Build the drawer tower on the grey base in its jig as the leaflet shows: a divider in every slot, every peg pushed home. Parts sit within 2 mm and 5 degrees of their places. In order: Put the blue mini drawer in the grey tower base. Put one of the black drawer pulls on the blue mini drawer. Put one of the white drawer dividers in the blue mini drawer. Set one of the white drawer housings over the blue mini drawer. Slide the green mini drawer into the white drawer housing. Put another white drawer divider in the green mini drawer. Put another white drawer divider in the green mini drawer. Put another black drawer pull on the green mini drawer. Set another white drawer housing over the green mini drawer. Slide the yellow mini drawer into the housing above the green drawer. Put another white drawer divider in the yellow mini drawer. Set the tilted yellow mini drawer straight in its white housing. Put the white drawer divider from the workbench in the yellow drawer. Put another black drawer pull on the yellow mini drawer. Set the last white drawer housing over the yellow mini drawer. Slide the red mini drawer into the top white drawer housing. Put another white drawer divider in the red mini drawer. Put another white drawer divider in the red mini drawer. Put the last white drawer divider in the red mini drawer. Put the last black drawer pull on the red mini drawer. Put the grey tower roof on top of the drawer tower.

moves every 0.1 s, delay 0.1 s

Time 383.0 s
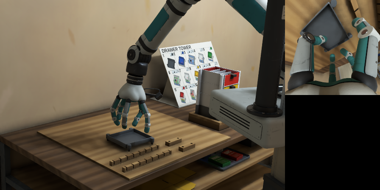C516 R493640634487599489426483435052t500464647i580474647m519527647r481526647l420474647e559503601

Rt500511502
Rt500514499
Rt500516497
Rt500518495
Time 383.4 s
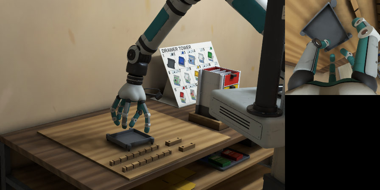C516 R493640634487599489426483435040t500481649i580474647m519527647r481526647l420474647e559503601

hold
hold
hold
R502507499
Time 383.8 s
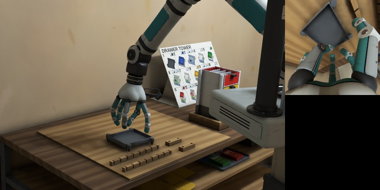C516 R493640634487599489426483435030t500496644i580474647m519527647r481526647l420474647e559503601

R502515498
R501521499
R501524499
R501520499
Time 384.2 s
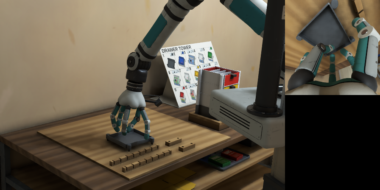C516 R494648634487599489426483435030t500496644i580474647m519527647r481526647l420474647e556507603

R501512499
hold
R501500499500500500500
hold
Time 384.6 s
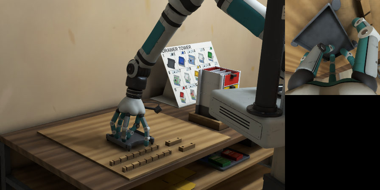C516 R494653633487599489426483435030t500496644i580474647m519527647r481526647l420474647e554511604

hold
Ri493502501l505502500
Ri482506504l518506504
Ri482506503l518506503
Ri482506502l518506502
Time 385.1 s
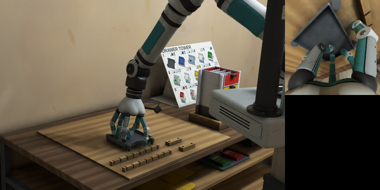C516 R494653633487599489426483435030t500496644i569478649m519527647r481526647l430477649e554511604

Ri482506500l518506501
Ri482505500l518505500
Ri482504499l518504499
Ri482502499l518502499
